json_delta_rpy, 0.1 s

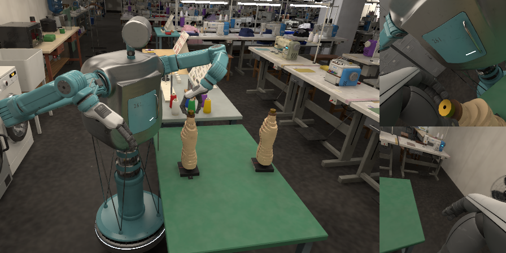R 418 -401 423, 0 31 -95, 100 0 0, 96, tips 15 -11 123, 21 103 125, 4 104 125. L 373 80 343, 0 1 -100, 70 72 0, 37, tips 15 -21 124, 24 -72 125, 6 -72 125. Base. Camera 1009 -907 866, -48 75 -46, 83 56 4

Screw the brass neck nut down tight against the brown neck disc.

{"left": {"position": {"x": -0.5, "y": -0.4, "z": -0.2}, "rotation": {"roll": 0.2, "pitch": 0.0, "yaw": 11.2}, "grip": 0.39}}
